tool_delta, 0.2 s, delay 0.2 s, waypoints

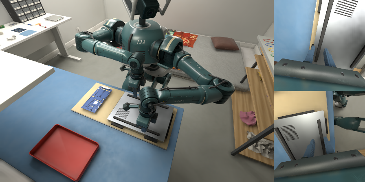R 1 545 499, 0 100 -1, 34 1 94, 30. L 42 567 306, 0 100 0, 40 0 92, 30. Base. Camera 637, 0 73 69, 100 0 0

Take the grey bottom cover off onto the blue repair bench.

R486508530500500506501 L501500506 B500500500
